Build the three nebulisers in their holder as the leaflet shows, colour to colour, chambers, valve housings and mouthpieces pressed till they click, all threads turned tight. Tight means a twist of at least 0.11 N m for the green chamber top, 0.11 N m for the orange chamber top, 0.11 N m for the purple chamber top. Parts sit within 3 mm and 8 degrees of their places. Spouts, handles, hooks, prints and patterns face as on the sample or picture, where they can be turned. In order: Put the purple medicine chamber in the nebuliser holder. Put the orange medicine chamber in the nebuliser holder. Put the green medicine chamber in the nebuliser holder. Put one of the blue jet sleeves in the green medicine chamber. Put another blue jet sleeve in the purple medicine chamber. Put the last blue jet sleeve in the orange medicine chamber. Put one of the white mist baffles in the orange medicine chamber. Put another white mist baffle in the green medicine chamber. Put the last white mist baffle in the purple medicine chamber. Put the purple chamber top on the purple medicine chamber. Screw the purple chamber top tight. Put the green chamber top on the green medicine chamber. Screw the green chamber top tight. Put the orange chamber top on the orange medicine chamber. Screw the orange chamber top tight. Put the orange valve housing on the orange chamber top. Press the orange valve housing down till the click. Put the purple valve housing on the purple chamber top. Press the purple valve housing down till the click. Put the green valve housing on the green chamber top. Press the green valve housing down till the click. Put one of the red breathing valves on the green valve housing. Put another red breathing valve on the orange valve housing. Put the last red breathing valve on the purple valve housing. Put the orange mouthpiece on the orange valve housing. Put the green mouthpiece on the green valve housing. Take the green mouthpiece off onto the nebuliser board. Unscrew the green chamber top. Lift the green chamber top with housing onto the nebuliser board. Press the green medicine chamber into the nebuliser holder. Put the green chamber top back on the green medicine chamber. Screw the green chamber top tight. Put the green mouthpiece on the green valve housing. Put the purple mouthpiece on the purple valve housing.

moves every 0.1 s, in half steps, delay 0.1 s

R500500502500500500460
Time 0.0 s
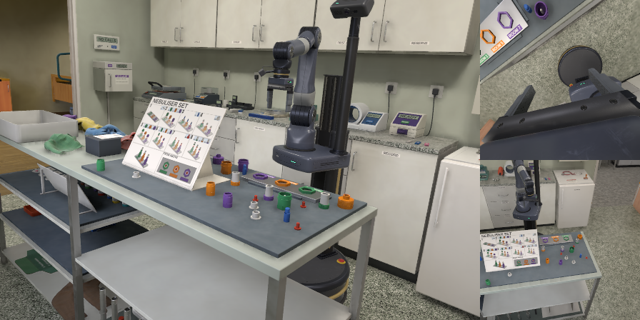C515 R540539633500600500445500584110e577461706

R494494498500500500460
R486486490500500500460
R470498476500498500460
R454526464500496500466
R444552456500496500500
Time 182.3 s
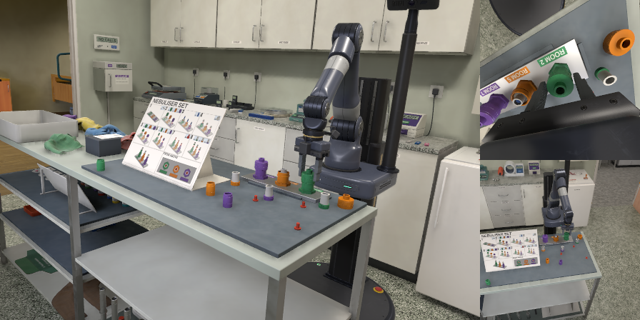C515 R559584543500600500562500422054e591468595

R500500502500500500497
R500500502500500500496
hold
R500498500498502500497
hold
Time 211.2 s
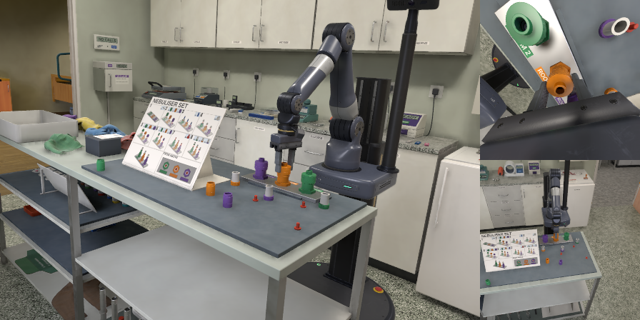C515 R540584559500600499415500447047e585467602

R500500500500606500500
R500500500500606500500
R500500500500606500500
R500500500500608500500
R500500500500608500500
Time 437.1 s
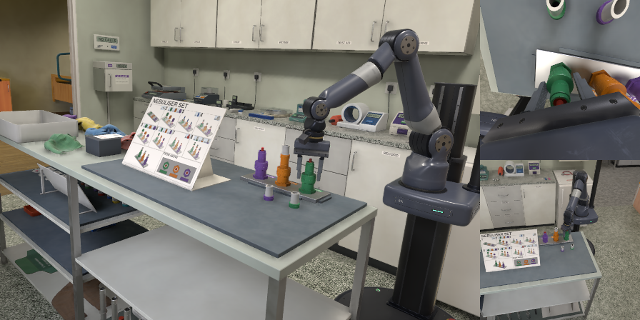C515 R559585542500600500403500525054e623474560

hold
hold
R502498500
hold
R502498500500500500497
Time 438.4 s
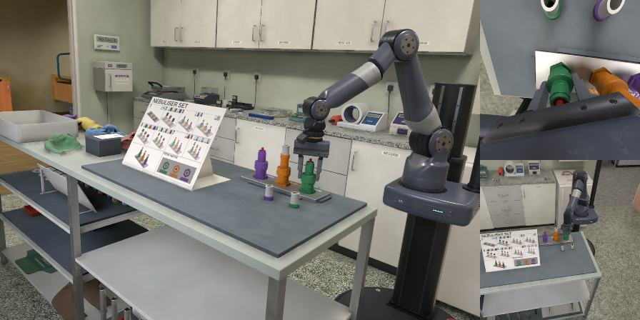C515 R559585542500600500407500536047e623475560

R500502500500590500500
R500502500500596500500
R500502500500594500500
R500502500500586500500
R500502502500576500500
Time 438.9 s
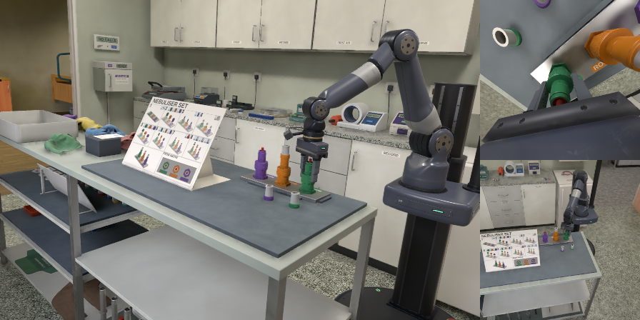C515 R559585542500600500463500593047e623475560

R500502502500564500500
R500502500500554500500
R500502500500544500500
R500502500500536500500
R500502500500526500500
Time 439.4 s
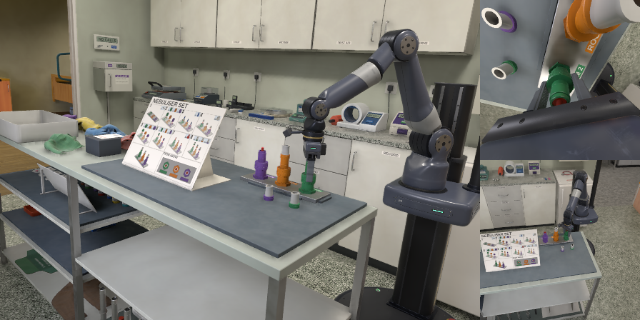C515 R559585542500600499513501599047e623475560

R502502500500516500500
R502502500500508500500
hold
R502502500500502500500
hold
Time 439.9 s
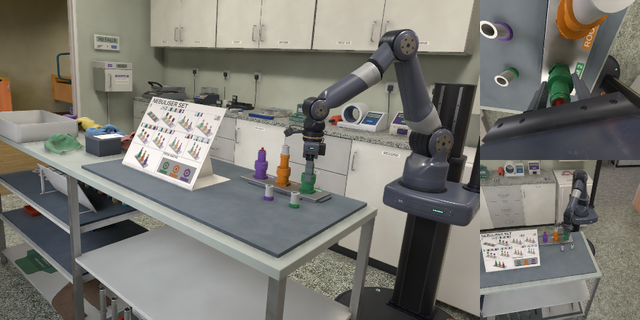C515 R559585543500600500524500597047e623475560

R502502500500502500500
R502502500500514500500
R502502500500524500500
R500502500500526500500
R500502502500524500500
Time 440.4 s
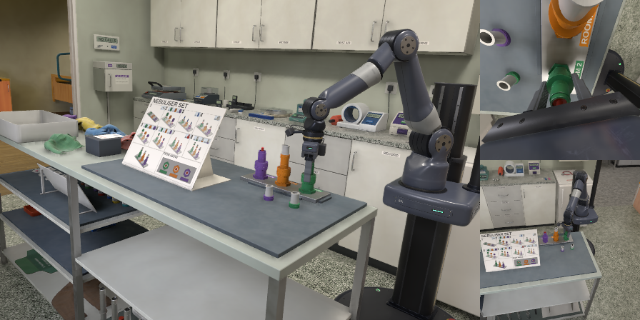C515 R559585543500600500533500595048e623475560

hold
hold
R502500500500502500500
hold
hold
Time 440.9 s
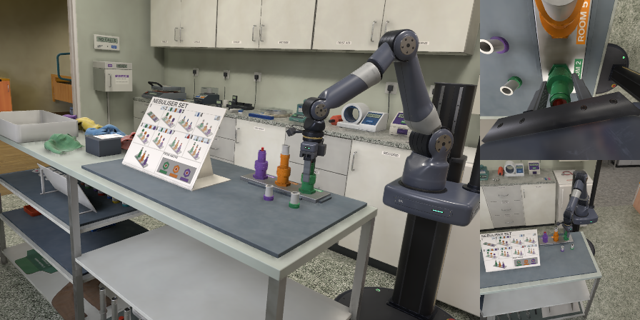C515 R559585543500600500543500590047e623475560

R500500500500514500500
R500502500500526500500
R500500502500528500500
R502500500500524500500
hold
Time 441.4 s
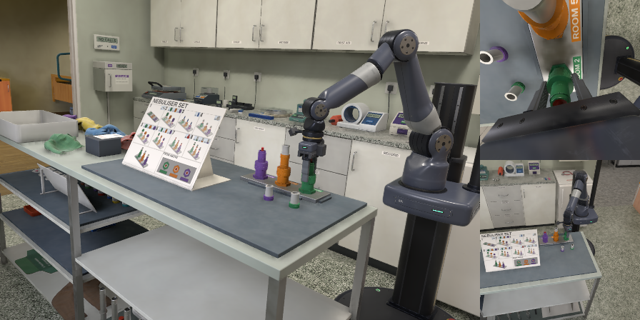C515 R559585543500600500556500583047e623475560

R502500500500506500500
hold
hold
R500498500500500500496
R500498500500500500509
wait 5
R500496500500500500510
R500496500500500500509
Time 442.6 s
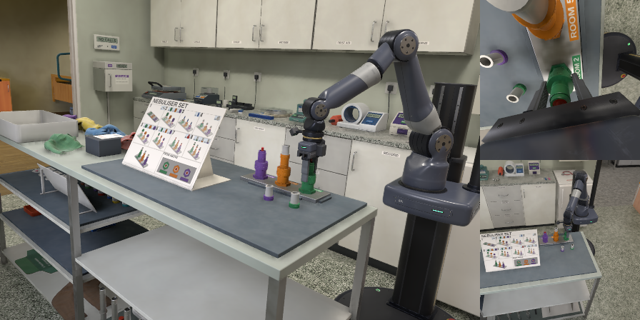C515 R559585543500600500559500581048e623475560

hold
R502500502
hold
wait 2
R502482500
R502464500
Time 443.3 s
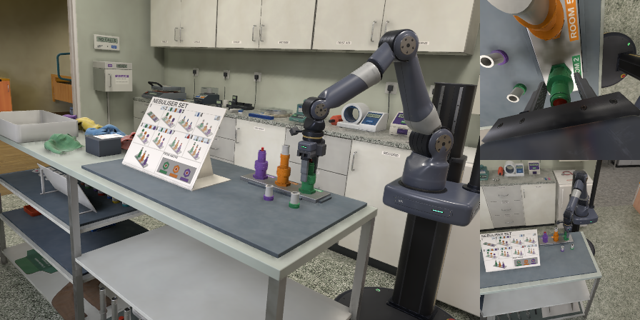C515 R559585543500600500559500581056e623475560

R500452500
R500448502
R502446502
R500442500
R500440496
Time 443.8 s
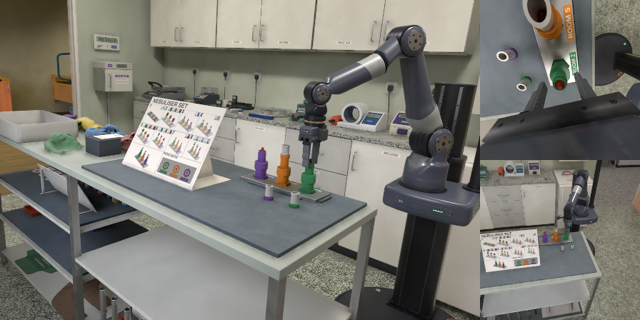C515 R559571543500600500559500581056e629471561

R496440492500500500483
R488454478
R478472460
R470506440500498500500
R464536428500496500500
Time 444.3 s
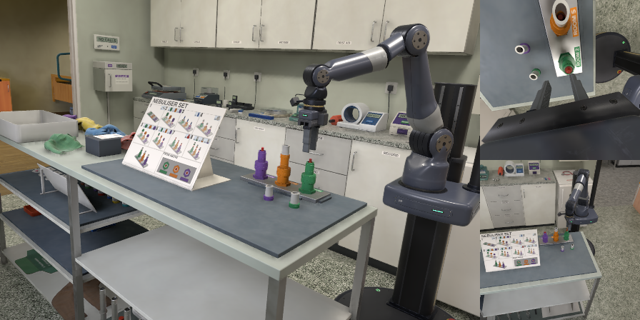C515 R556560538500600500559500581039e631470560

R464556428
R466564432500498500500
R470570440
R476568452498498502500
R486556472498498502500
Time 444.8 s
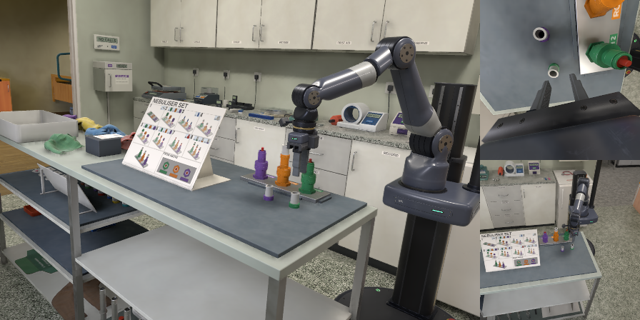C515 R547574519501600500557499582039e617481549

R496538490
R500518500
hold
R500498502
hold
hold
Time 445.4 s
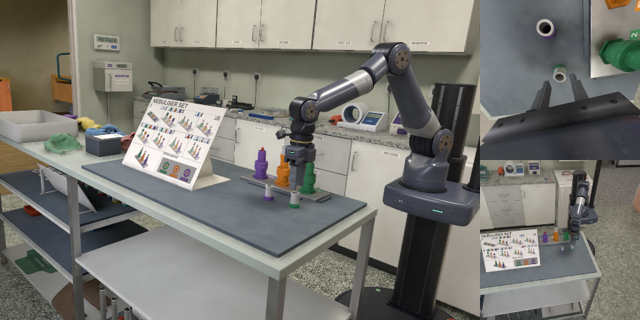C515 R544583515500600500556500583039e613486546

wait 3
R502512500
R500526500
R500532500
R500534502
R502534502
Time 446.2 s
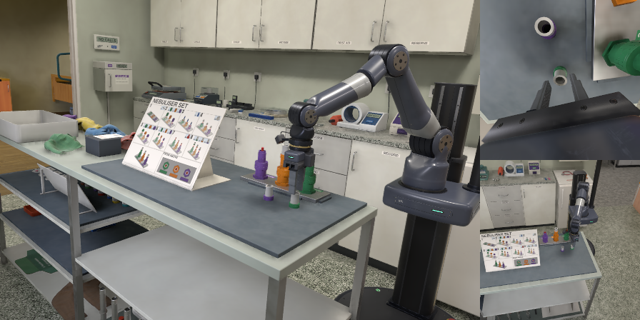C515 R544587515500600500556500583039e611487545

R502528502
R502520500
R502514500
hold
R500500502
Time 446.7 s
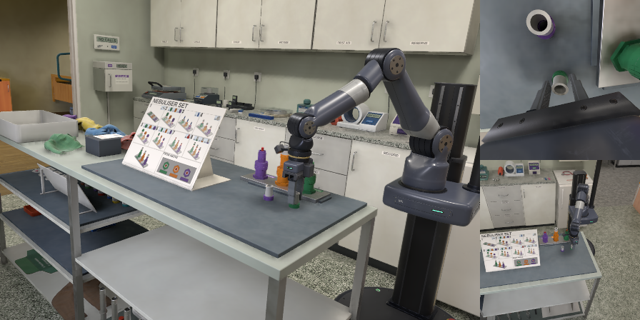C515 R544595515500600500556500583039e608490544

R500498502500500500472
hold
hold
hold
hold
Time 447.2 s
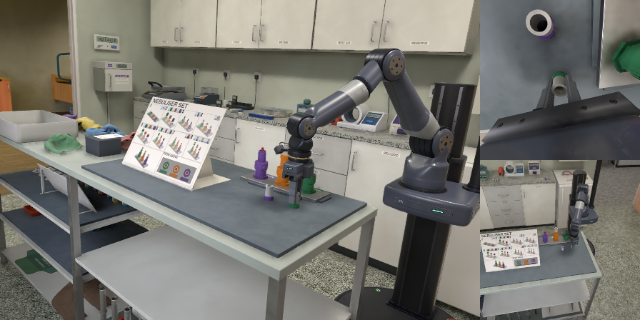C515 R544596515500600500556500583024e608490544

hold
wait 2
R502480502
R504456504
R510432516500508500500
R516418530500518500500
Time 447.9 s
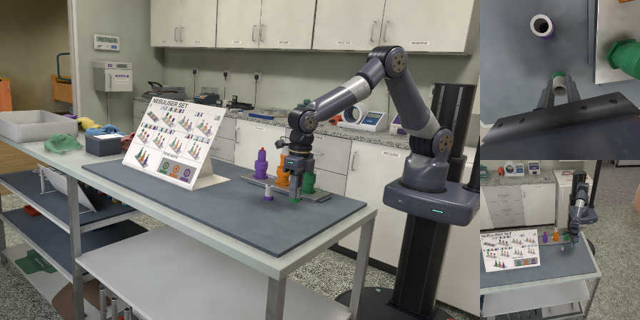C515 R544591515500600500556500583023e610488545

R522416542500528500500
R528424550500534498500
R528428552500536498500
R528430554500536500500
R530434558502536500500
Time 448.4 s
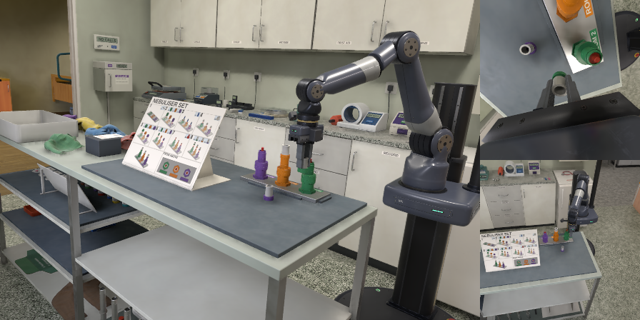C515 R551568528500600499578500563023e622476554

R532444558502534500500
R530470554500526498500
R526498546500516498500
R516520532500508500500
R508530516500504500500
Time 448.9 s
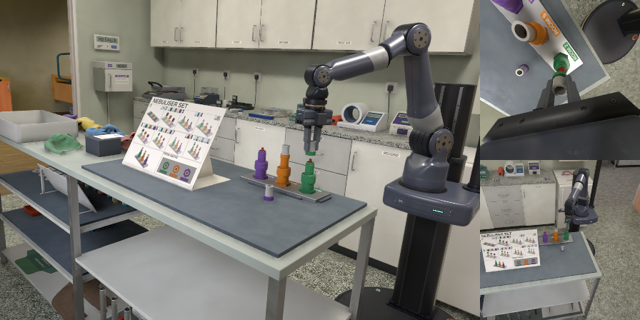C515 R558560542500600499591500543023e633469562

R504522504
hold
hold
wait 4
R500506500500498502507
R500512500500500502500
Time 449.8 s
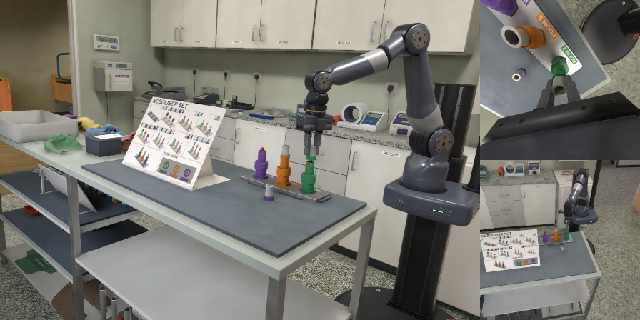C515 R559564543501600499591500542023e632469562

R500510500500510500500
R502506500500522500500
R502502500500528500507
R502500500500530500500
R500500502500530500500
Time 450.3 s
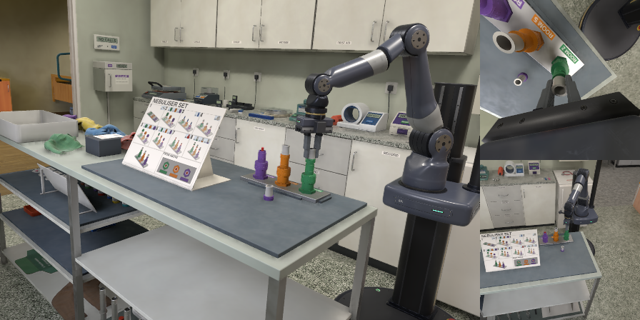C515 R559566542500600500596500529023e632470562

R500502502500528500500
R502502500500528500500
R502502500500530500500
R502504500500528500500
R500504502500526500500
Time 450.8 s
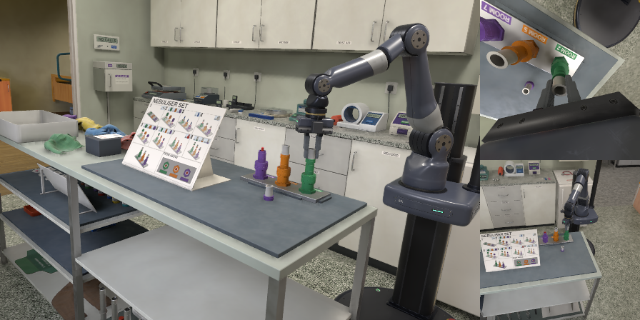C515 R559566542500600500600500505023e631470562

R500504502500518500500
hold
R502504500
hold
hold
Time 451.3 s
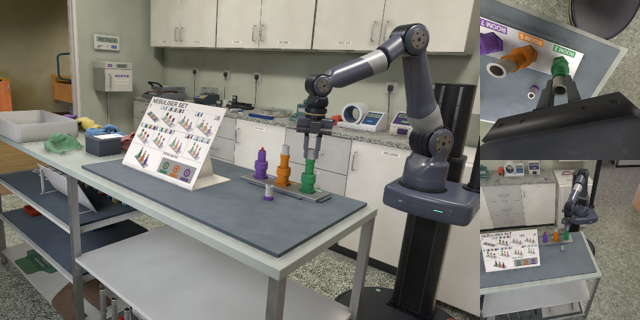C515 R559567542500600500599500489023e631470562

R502516500
R502526500
R502532500500498498507
R502536500
R500534500
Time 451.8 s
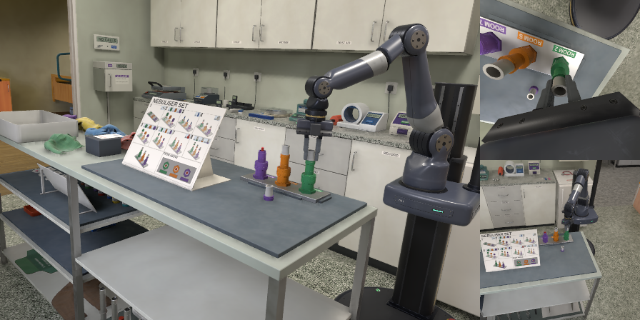C515 R559569542500600500599500489024e631470562

hold
hold
R502532500500500500509
R502530500
R500522500
R500512500
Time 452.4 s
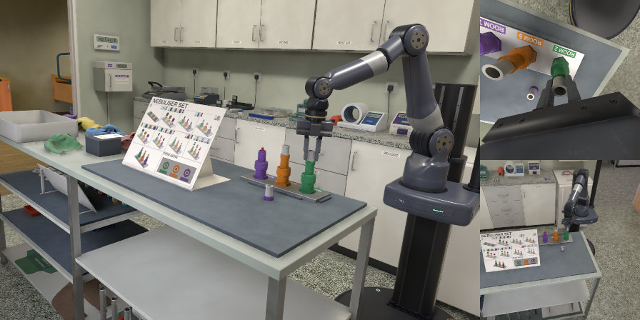C515 R559569542499600499599501489024e630470562

R502506500
R502500500
R500496500
R500492500
R500488500
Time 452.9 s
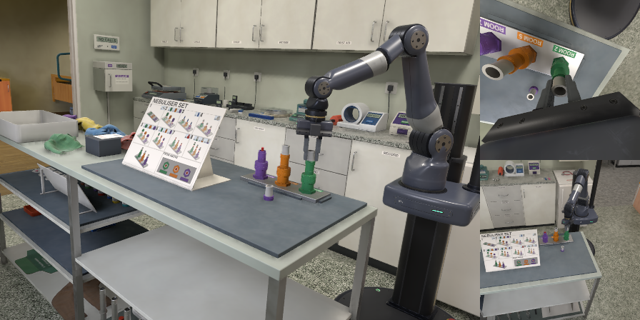C515 R559569542500600500599500489024e631470562

R502486500500500500509
hold
hold
hold
hold
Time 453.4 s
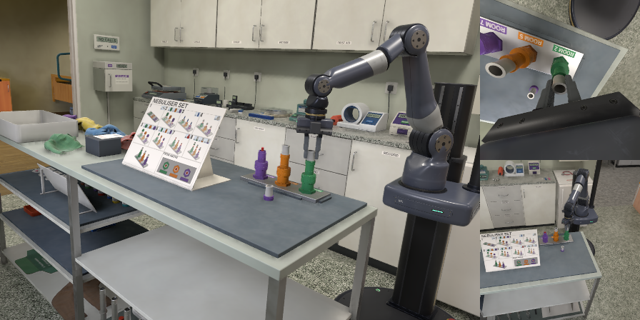C515 R559567542500600500599500489024e631470562

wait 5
R500498502500500500510
hold
hold
hold
R502500500
hold
hold
hold
R502480502
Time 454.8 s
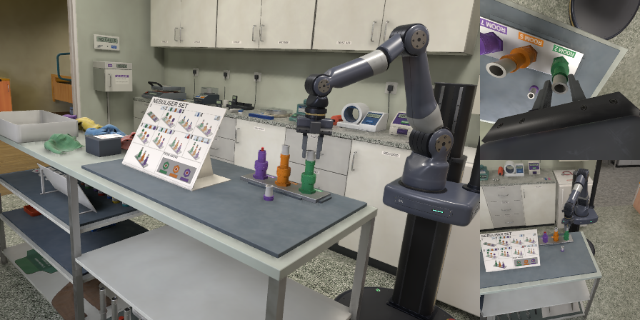C515 R559567542500600500599500489034e631470562

R500462500
R494452498
R482454492500498500505
R456472482500494500500
R430498472500488500500
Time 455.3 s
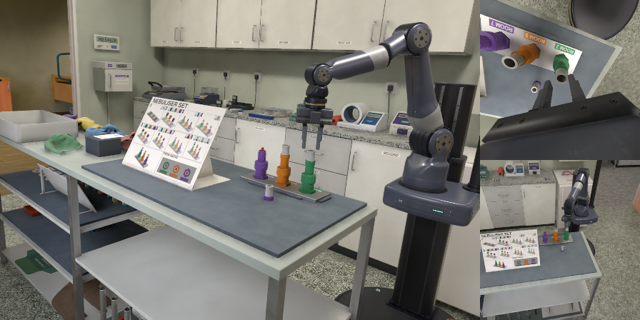C515 R557558542500600500599500490035e633469562

R412522465500482500500
R408538463500478500500
R414554465500476500500
R424566468500476500500
R442578476500478502500
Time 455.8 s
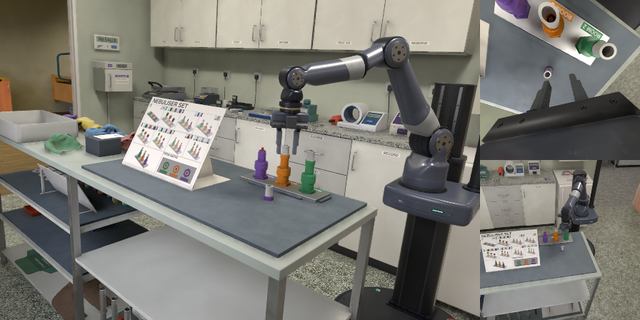C515 R537562533501600500600499504039e613483555

R462582484498484502500
R482566492498492502500
R494546498500496502500
R500520502
R502506502
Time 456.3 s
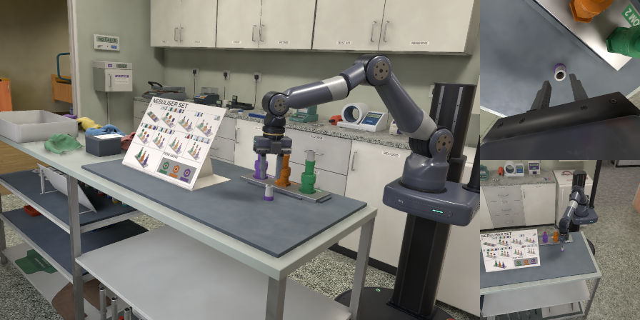C515 R525582528500600500598500519039e601495552

hold
hold
hold
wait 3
R502512500
R502526502
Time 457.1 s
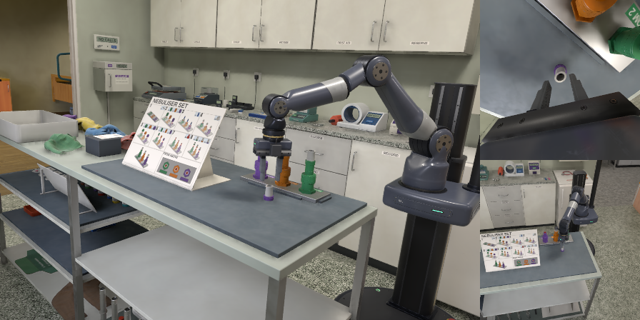C515 R525583529500600500598500519039e601495552

R502534502
R502534502
R502532500
R502528500
R502520500
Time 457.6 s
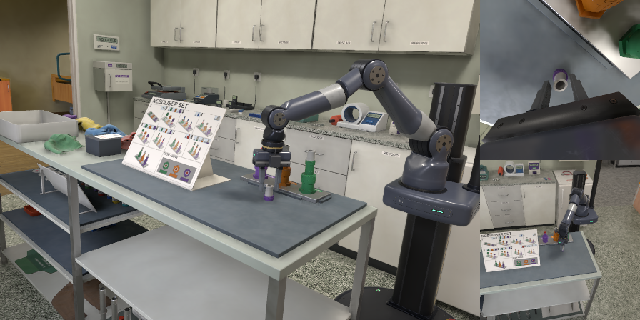C515 R525593529500600500598500519039e599498551

R502512502
R502506502
hold
hold
R502498500500500500472
hold
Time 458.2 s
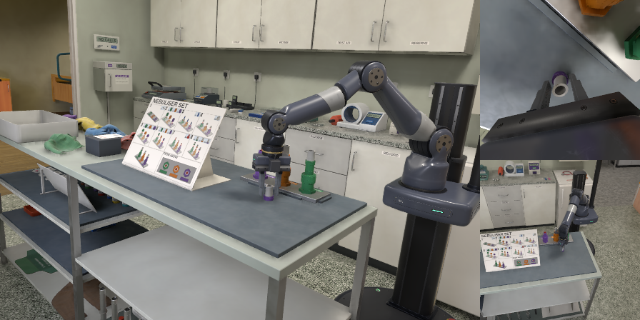C515 R525596529500600500598500519039e598500551

hold
hold
hold
hold
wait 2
R500478502
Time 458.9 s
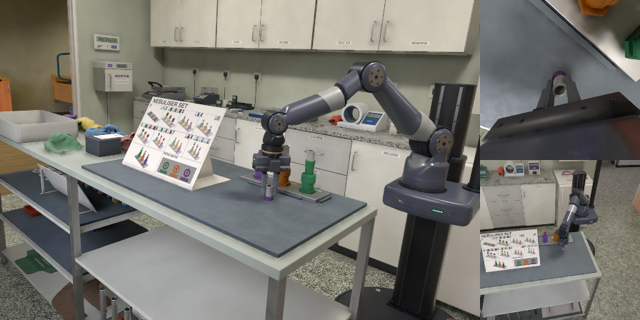C515 R526596529500600500598500519023e598500551

R500458502500498500500
R502440506500486500500
R502436512500474500500
R500444518500468500500
R500456518500464500500
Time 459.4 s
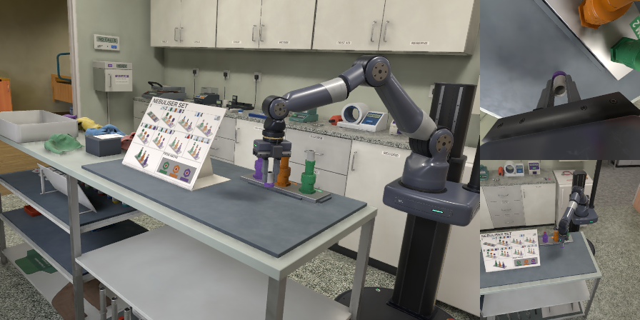C515 R525583530500600500595500532023e601495552

R500468518500464500500
R500472520500462500500
R500476522500464500500
R500476522500464500500
R500476522500462500500
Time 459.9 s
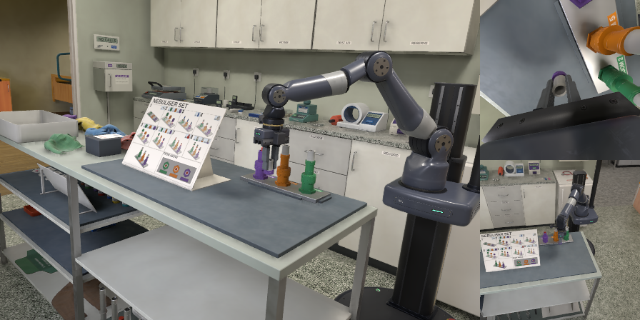C515 R525575535500600500578500562023e603492555

R500478522500462500500
R500478524500464500500
R500480526500464500500
R500480526500464500500
R498480526500464500500
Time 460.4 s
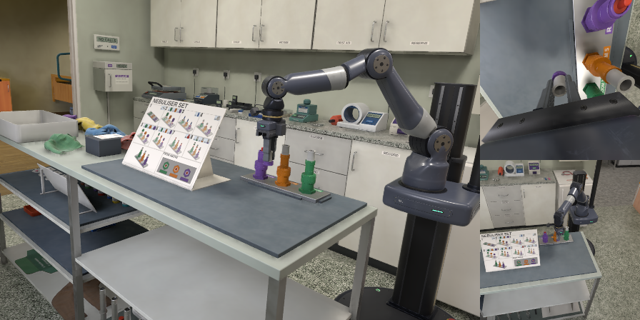C515 R525570541500600500555500584023e604490558

R498480524500464500500
R500482524500464500500
R500482526500462500500
R500484528500462500500
R500484528500464500500
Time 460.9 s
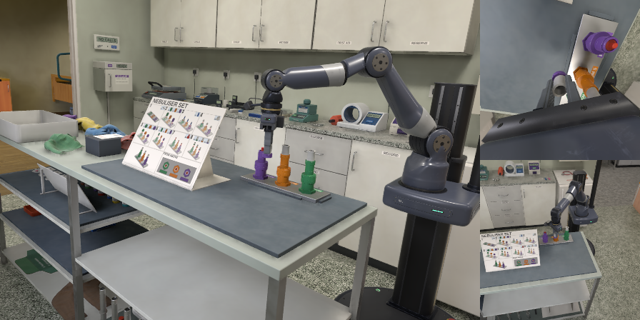C515 R524565548500600499523501597023e605488562

R500484528500464500500
R498482528502462500500
R498484528502462500500
R500486528500464500500
R500486530500464500500
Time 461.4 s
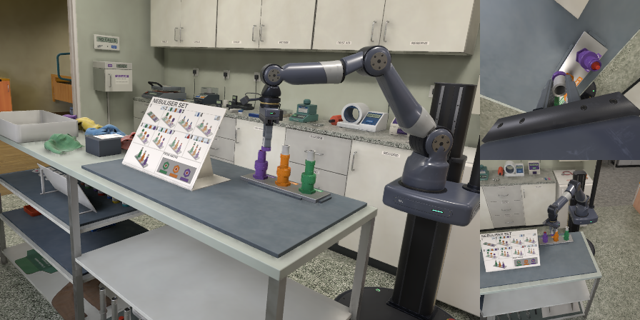C515 R523561556500600500484500599023e606488565

R500488528500464500500
R500488528500464500500
R498490530500464500500
R498490530500464500500
R498494532500462500500
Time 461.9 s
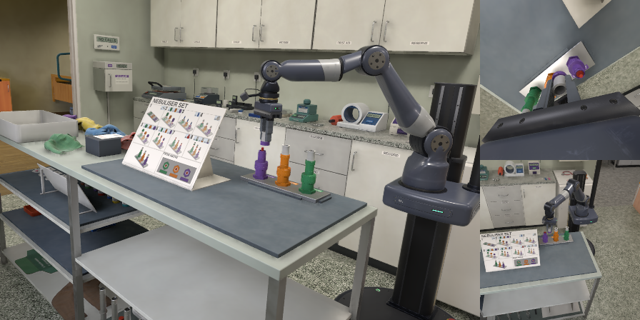C515 R522558564500600500452500588023e606487568

R500496536500462500500
R500508542500464500500
R498518544500468500500
R498528534500478500500
R500530518500488500500
